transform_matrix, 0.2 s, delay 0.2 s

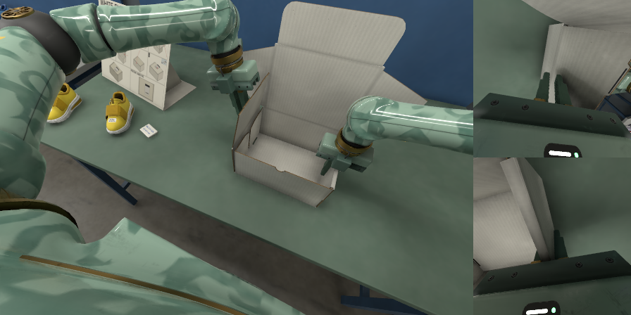R 509 -90 45, 0 0 -100, -3 -100 0, 9. L 517 180 164, 0 -30 -95, -4 -95 30, 12. Base. Head 25 55. Camera 154 31 503, 52 24 -82, 42 -91 0
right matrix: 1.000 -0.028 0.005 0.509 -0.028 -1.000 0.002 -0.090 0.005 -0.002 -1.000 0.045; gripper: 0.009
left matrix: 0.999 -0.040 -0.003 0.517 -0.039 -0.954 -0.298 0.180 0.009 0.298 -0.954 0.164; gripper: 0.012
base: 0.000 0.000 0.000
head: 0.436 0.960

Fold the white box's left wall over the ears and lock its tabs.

right matrix: 1.000 -0.031 -0.002 0.509 -0.031 -1.000 0.004 -0.090 -0.002 -0.004 -1.000 0.038; gripper: 0.000
left matrix: 0.999 -0.040 0.007 0.517 -0.039 -0.999 -0.024 0.151 0.008 0.024 -1.000 0.137; gripper: 0.082
